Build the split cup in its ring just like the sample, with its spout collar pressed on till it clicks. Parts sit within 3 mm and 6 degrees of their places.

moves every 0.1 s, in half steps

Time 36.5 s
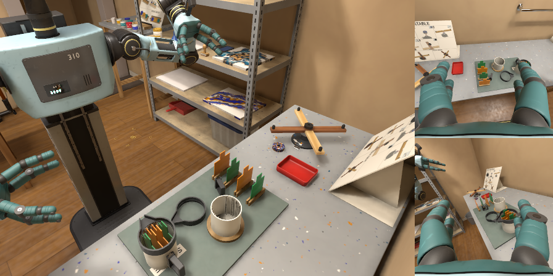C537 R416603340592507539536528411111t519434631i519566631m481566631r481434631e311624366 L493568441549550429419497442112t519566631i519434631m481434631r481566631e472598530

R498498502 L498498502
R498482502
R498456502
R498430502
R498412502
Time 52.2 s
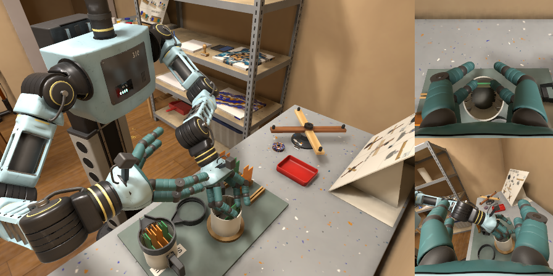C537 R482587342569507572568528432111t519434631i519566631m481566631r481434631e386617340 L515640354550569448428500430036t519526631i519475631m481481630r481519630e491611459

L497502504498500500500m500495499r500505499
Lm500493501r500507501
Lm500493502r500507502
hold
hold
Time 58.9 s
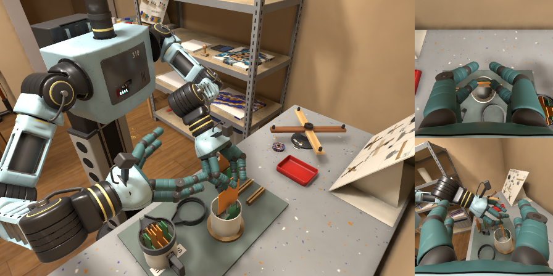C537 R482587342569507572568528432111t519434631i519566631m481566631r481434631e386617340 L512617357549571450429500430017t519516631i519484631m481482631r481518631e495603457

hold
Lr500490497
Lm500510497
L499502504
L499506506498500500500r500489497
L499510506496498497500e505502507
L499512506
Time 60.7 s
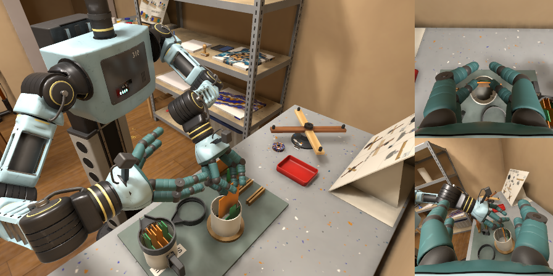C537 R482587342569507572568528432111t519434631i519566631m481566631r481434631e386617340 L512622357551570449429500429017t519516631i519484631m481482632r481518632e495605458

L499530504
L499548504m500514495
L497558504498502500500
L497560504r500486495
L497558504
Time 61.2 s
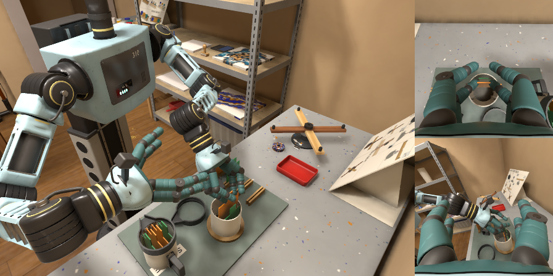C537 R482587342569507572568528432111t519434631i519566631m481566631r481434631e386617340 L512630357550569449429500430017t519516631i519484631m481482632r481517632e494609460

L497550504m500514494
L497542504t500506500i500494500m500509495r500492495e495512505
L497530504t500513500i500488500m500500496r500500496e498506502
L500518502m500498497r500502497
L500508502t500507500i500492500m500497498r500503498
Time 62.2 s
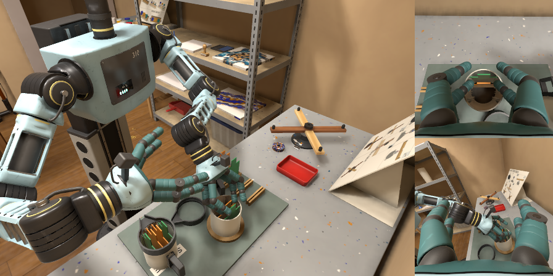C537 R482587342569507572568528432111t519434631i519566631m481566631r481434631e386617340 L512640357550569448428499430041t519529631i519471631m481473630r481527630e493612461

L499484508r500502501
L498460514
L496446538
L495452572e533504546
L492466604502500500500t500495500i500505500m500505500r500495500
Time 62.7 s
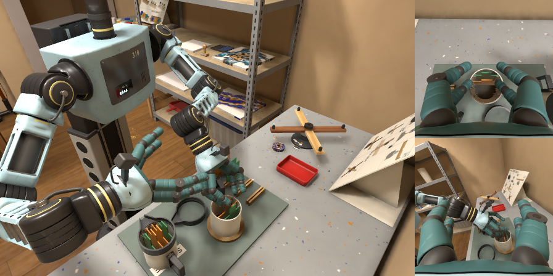C537 R482587342569507572568528432111t519434631i519566631m481566631r481434631e386617340 L511633362550569448428499430042t519529631i519471631m481471631r481529631e496612465

L490482626504498503500
L489490634t500495500i500505500m500505500r500495500
L491494636504498503500t500493498i500510498m500510498r500490498e528524604
L491494636504498503500t500499500i500501500m500501500r500499500e524518605
L489496636e520512608
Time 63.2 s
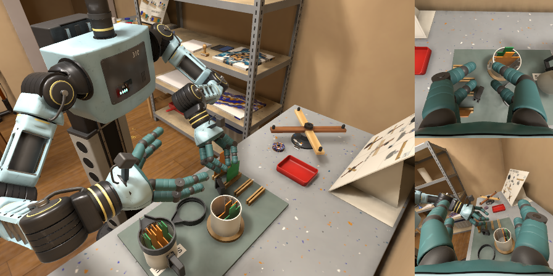C537 R482587342569507572568528432111t519434631i519566631m481566631r481434631e386617340 L509631387549570449429499430025t519521630i519480630m481480630r481520630e502617485

L490496630506498503500i500497501m500497501r500503501e514508603
L492496618e509502597
L492502600
L494510580
L495514556
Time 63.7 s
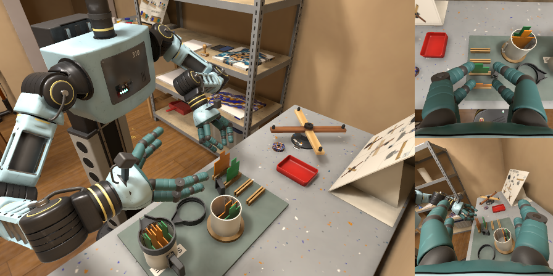C537 R482587342569507572568528432111t519434631i519566631m481566631r481434631e386617340 L507631410549572450429499430030t519523631i519477631m481477631r481523631e504619505

L497512532
hold
L499504506502500502500
hold
hold
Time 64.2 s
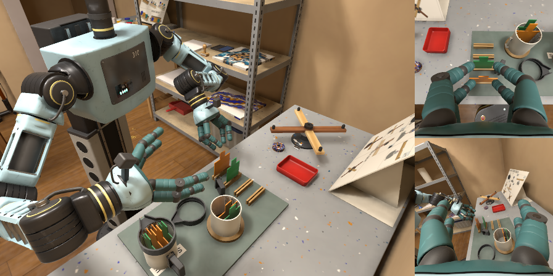C537 R482587342569507572568528432111t519434631i519566631m481566631r481434631e386617340 L507632413548572451429499430030t519523631i519477631m481477631r481523631e503619509

hold
L507508495
L514518488502500500500
L517528484
L514532486
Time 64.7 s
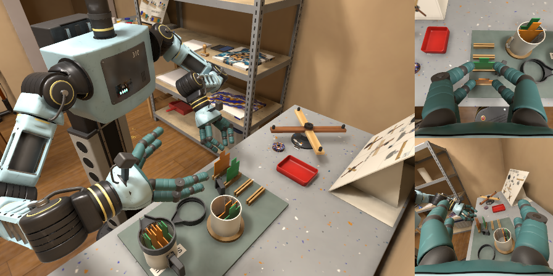C537 R482587342570507572567528432111t519434631i519566631m481566631r481434631e386617340 L509635412548573452429500429030t519523631i519477631m481477631r481523631e503619508

L507534491
L503532496
L500522500
L500514502
hold
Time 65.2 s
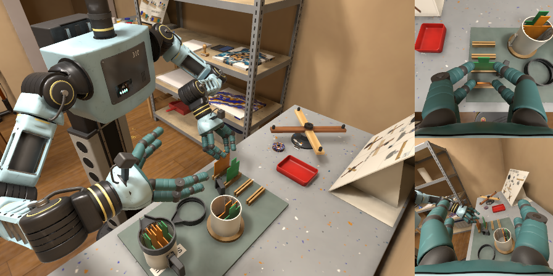C537 R482587342569507572568528432111t519434631i519566631m481566631r481434631e386617340 L510641410548573452429500429030t519523631i519477631m481477631r481523631e501621508

hold
hold
hold
Lt500495500i500505500m500506500r500495500
hold
Lt500495500i500505500m500506500r500495500
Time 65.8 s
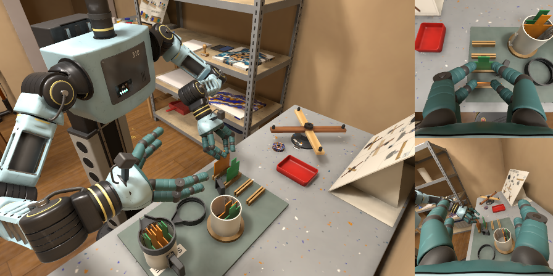C537 R482587342569507572568528432111t519434631i519566631m481566631r481434631e386617340 L510641410548573452429500430022t519519631i519481631m481481631r481520631e501621509

Lt500497499i500505499m500505499r500495499
Lt500491496i500515494m500515494r500485494
Lt500486494i500522490m500524489r500476490
L500494502t500489495i500518491m500522490r500478490
L500486502t500496499i500508497m500519492r500481492
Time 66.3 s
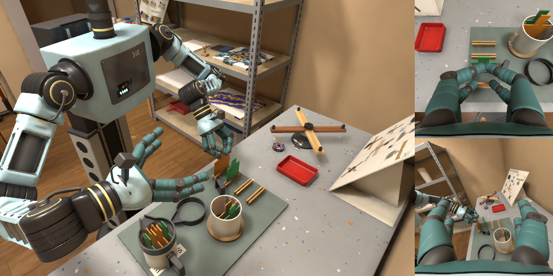C537 R482587342569507572568528432111t519434631i519566631m481566631r481434631e386617340 L510641410548573452429500430000t519508627i519496625m481483631r481517631e501621509

L500470502t500508504i500487505m500501500r500499500e512488490
L499454504i500487506r500499501e515482484
L494434497500500498500t500507503r500498501e520478473
L487416490
L477412466498500498500m500503500r500496500
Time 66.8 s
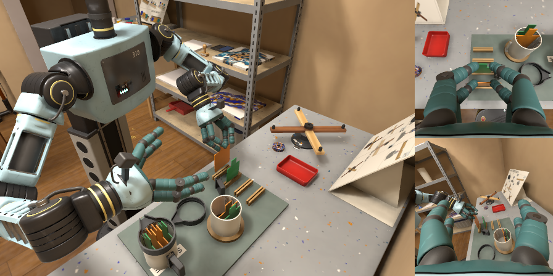C537 R482587342570507572568528432111t519434631i519566631m481566631r481434631e386617340 L509629409548573452429500430016t519516631i519484631m481482631r481519632e504618505

L461424437r500495499
L459438411m500504500e499476374
L464450391r500495498e492470369
L480458381m500505499r500495498e487462376
L497464378m500506498r500495498
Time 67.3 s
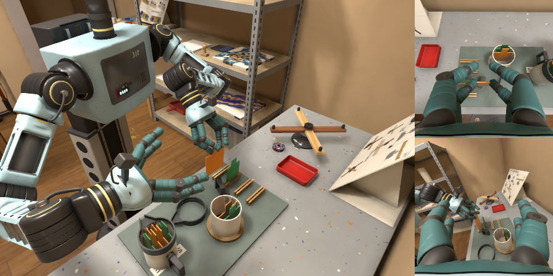C537 R482587342570507572567528432111t519434631i519566631m481566631r481434631e386617340 L503618389549573452429501429017t519516631i519484631m481481632r481518632e504613481

L509466378r500495498
L519468379
L524474386m500507498r500494498
L525484395m500507497
L521500416r500493497
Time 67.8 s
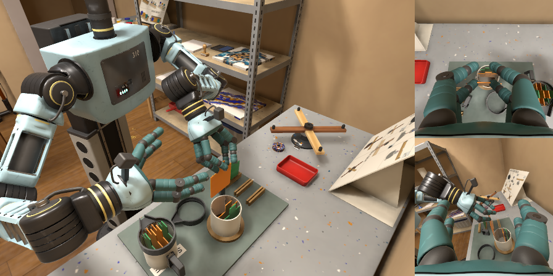C537 R482587342570507572567528432111t519434631i519566631m481566631r481434631e386617340 L507613365549573452429501429017t519516631i519483631m481482632r481518632e498604461

L517520446m500507497e483484469
L511528471m500507497
L505524491m500508497r500492497
L502514498
hold
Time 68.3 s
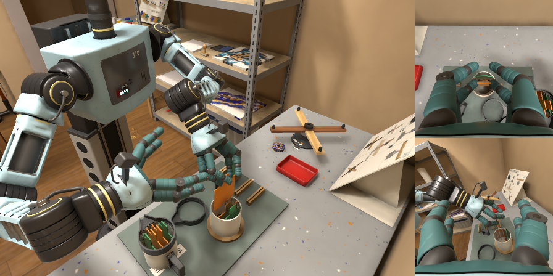C537 R482587342569507572568528432111t519434631i519566631m481566631r481434631e386617340 L509617360549573451429500429017t519516631i519483631m481482631r481518631e496602458

L500502502
Lm500509498r500491498
hold
Lm500509497
Lm500510497
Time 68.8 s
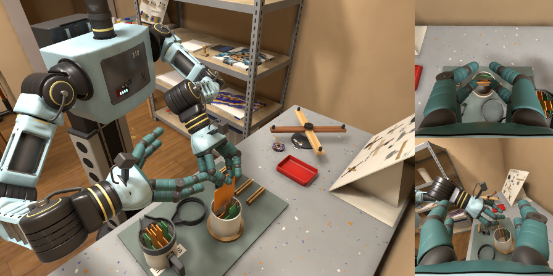C537 R482587342569507572568528432111t519434631i519566631m481566631r481434631e386617340 L509617360549572451429500430017t519516631i519483631m481482631r481518632e496602458

Lr500490497
L499500504
L499504504m500510497
L499508506
L497512506498500500500m500511497r500489497
L497514506m500511496r500489496
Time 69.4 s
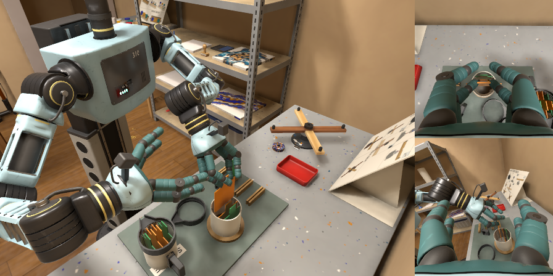C537 R482587342569507572568528432111t519434631i519566631m481566631r481434631e386617340 L509618360549572451429500430017t519516631i519483631m481482631r481518632e496603458

L499514504
L499514504
L500514502m500512496r500488496
L498512502
L498508502
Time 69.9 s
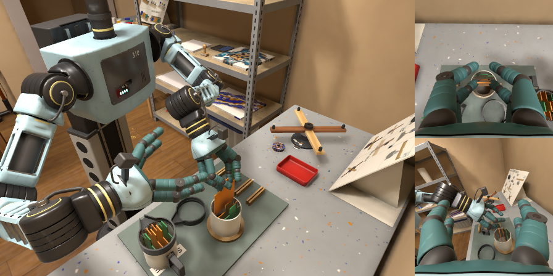C537 R482587342569507572568528432111t519434631i519566631m481566631r481434631e386617340 L509622360549572451429500429017t519516631i519483631m481482631r481518631e496605459

L497504504
hold
Lm500513495r500487495
hold
hold
L500508502
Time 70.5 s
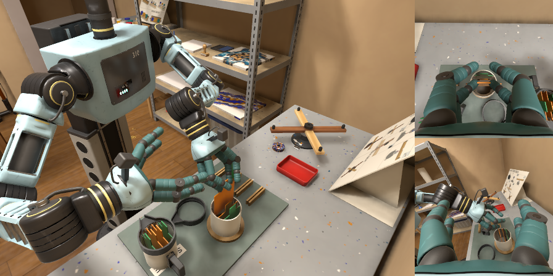C537 R482587342569507572568528432111t519434631i519566631m481566631r481434631e386617340 L509623360549572451429500430017t519516631i519483631m481482631r481518631e496605459

L500522502
L499540504m500514495r500486495
L499552504
L497558504e496520512
L497560504500502500500e496518512
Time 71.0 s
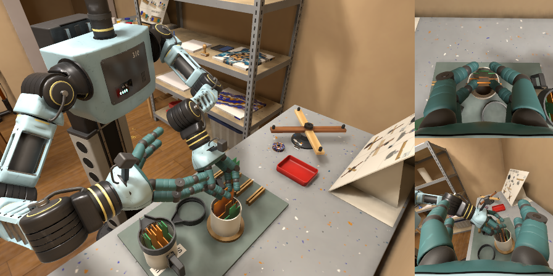C537 R482587342569507572568528432111t519434631i519566631m481566631r481434631e386617340 L509632360549572451429500429017t519516631i519483631m481482631r481518631e495609461

L499554504
L499546504t500501500i500499500m500513495
L499534504t500512500i500488500m500501497r500499497
L497522504t500512500m500499497r500501497
Lm500497497r500503497
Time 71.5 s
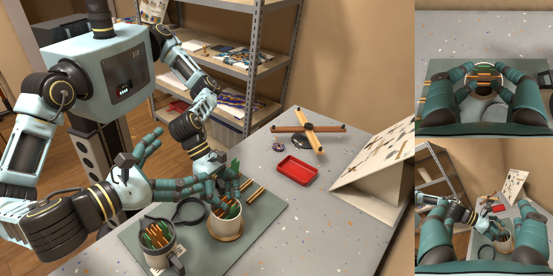C537 R482587342569507572568528432111t519434631i519566631m481566631r481434631e386617340 L509640360548572450429500430036t519527631i519474632m481481630r481519630e494612462

Lm500496498r500504498
Lm500495500r500505500
L499500504m500493502r500507502
Lm500493503r500507503
Lm500495502r500505502
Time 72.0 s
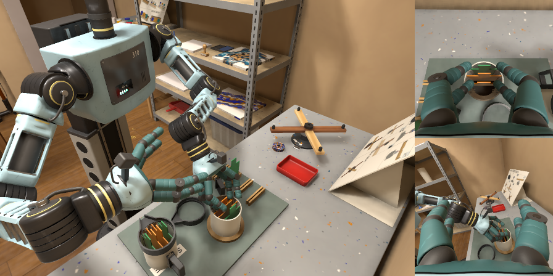C537 R482587342569507572568528432111t519434631i519566631m481566631r481434631e386617340 L509640360548572450428500430041t519529631i519472631m481473631r481527631e494612463

L499492504
L501470508
L503448523
L507446556e531496537
L514458591t500495500i500505500m500505500r500495500e542508567
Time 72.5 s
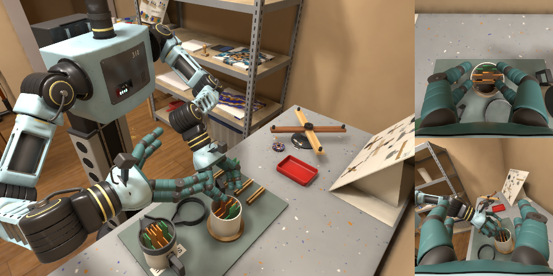C537 R482587342569507572568528432111t519434631i519566631m481566631r481434631e386617340 L509633365548572450428500430041t519529631i519472631m481472631r481528631e496611465

L518474616e546516592
L520486629500498500500e542520606
L520492633t500493498i500512497m500511497r500489497e535518611
L520494629t500498500i500503500m500502500r500498500e527514612
L518496620t500501500i500499500m500499500r500501500e520510606
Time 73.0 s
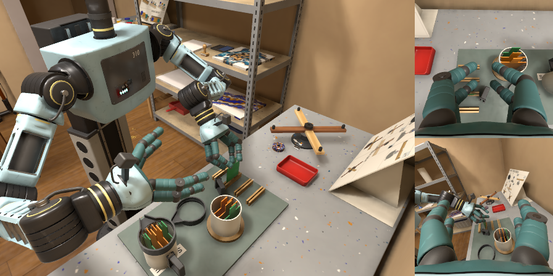C537 R482587342569507572568528432111t519434631i519566631m481566631r481434631e386617340 L513630390549571450429499430024t519521630i519481630m481480630r481520630e504615486

L516496606502498498500m500496501r500504501e513506595
L513504587e508504580
L510510564
L506514541
L503510521
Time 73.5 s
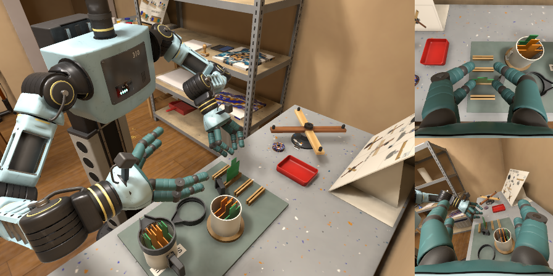C537 R482587342569507572568528432111t519434631i519566631m481566631r481434631e386617340 L515632404549571450429500430030t519524631i519477631m481477631r481523631e506616502

hold
L499502504
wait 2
L500502502
L507508495
L514516488500500502500
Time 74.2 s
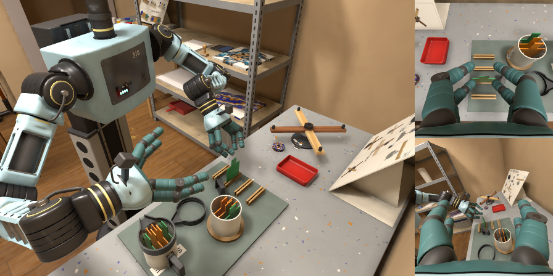C537 R482587342569507572568528432111t519434631i519566631m481566631r481434631e386617340 L516633404549572451429500429030t519524631i519477631m481477631r481523631e505617502

L517526484
L514532486
L509534491
L504532499
L502522502
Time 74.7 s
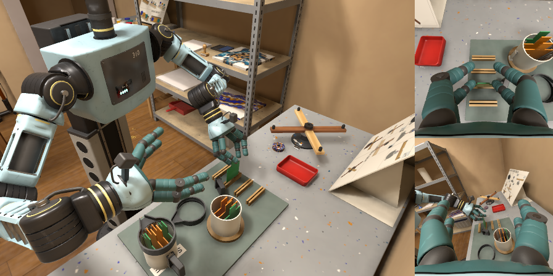C537 R482587342570507572567528432111t519434631i519566631m481566631r481434631e386617340 L519639401549572451429500429030t519524631i519477631m481477631r481523631e504618502

L499514504
hold
L500502502
hold
hold
hold
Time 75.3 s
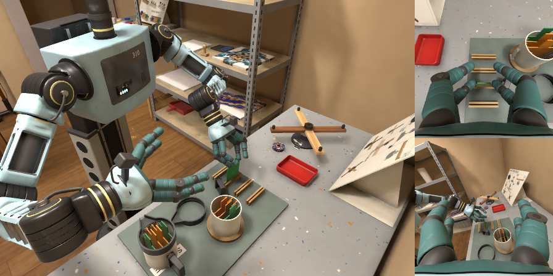C537 R482587342569507572568528432111t519434631i519566631m481566631r481434631e386617340 L519641401549572451429500429030t519524631i519477631m481477631r481523631e504619502

Lt500496500i500505500m500504500r500496500
hold
Lt500496500r500496500
Lt500496500i500504500m500504500r500496500
Lt500497499i500505499m500504499r500496499
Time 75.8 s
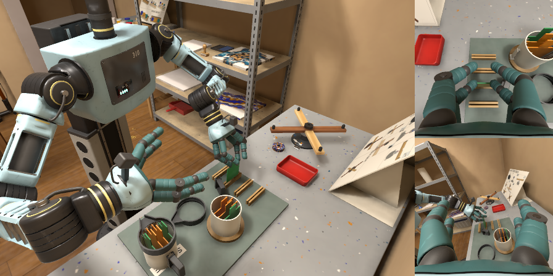C537 R482587342569507572568528432111t519434631i519566631m481566631r481434631e386617340 L519641401549572451429500429019t519518631i519483631m481481631r481519631e504619502

Lt500490496i500517493m500517494r500483494
Lt500482492i500528486m500529486r500471486
Lt500483491i500527484m500531483r500469483
Lt500492496i500513492m500527486r500473486
Lt500508505i500486506m500501501r500500501
L499494504t500509505i500485506
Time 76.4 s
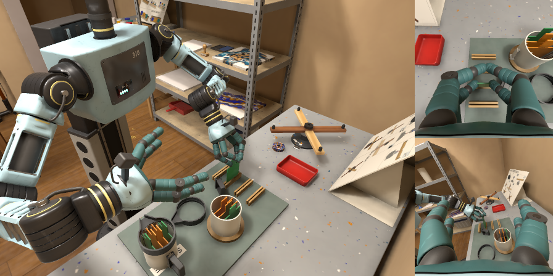C537 R482587342569507572568528432111t519434631i519566631m481566631r481434631e386617340 L519641401549572451429500429000t519509627i519498625m481483630r481517630e504619502

L499486504r500499501
L499472504m500503500r500497500e509486493
L498454502t500501500e514480488
L497436495t500499500i500499501m500504500r500496499e516476476
L492418485t500499500m500504499r500496499e517472458
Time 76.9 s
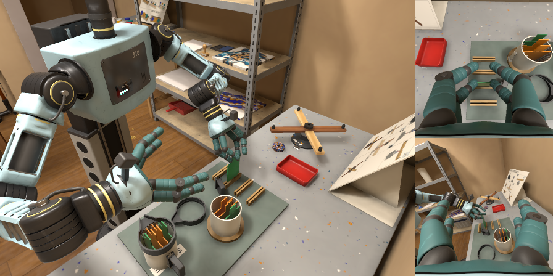C537 R482587342569507572568528432111t519434631i519566631m481566631r481434631e386617340 L519635401549572451429500429018t519517631i519483631m481481632r481519632e505616501

L486414461498500498500m500505499r500495499e512470433
L474424431m500505498e505470404
L466438406r500494498e496470386
L462448393500500500500m500505498e485466376
L459452388m500506498e476462379
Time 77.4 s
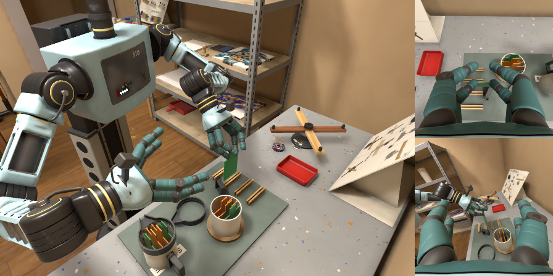C537 R482587342570507572567528432111t519434631i519566631m481566631r481434631e386617340 L514620387549572451429500429017t519516631i519483631m481482632r481518632e506610483

L458456390r500494498e469458386
L459460397e465458397
L464468405m500507498r500493498
L471486425m500507497r500493497
L479512450
